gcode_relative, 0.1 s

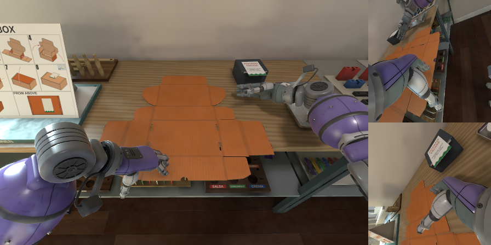R 672 -216 924, 5 99 -9, 86 -9 -50, 96, tips 15 -12 123, 21 104 125, 4 106 125, -13 107 122. L 345 98 882, -4 7 -100, -58 81 8, 96, tips 15 12 123, 21 -102 125, 4 -106 125, -13 -107 122. Base. Head 0 48. Camera 169 0 1300, 67 0 -74, 0 -100 0

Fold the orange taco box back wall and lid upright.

G4 P0
